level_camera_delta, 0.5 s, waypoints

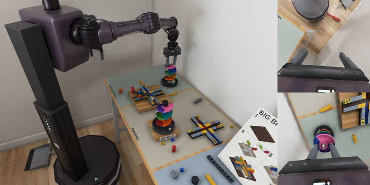R 217 634 1202, 1 100 0, -97 1 -24, 40. L -353 666 1405, 0 100 0, -81 0 58, 110. Base. Camera 797, -1 59 81, 100 2 0

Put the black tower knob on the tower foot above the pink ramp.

R522446458500474501506 L500500500 B500500500
